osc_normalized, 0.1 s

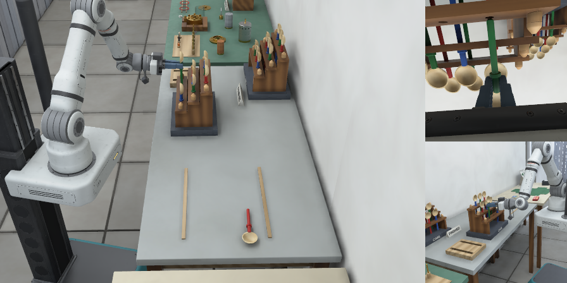R 311 532 1062, 96 26 -9, -26 97 0, 11. Base. Camera 811 -1126 1969, -17 78 -60, 98 21 0

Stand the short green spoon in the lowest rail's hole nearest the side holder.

[0.000, 0.001, -0.063, 0.000, 0.000, 0.000, 1.00, 0.000, 0.000, 0.000]
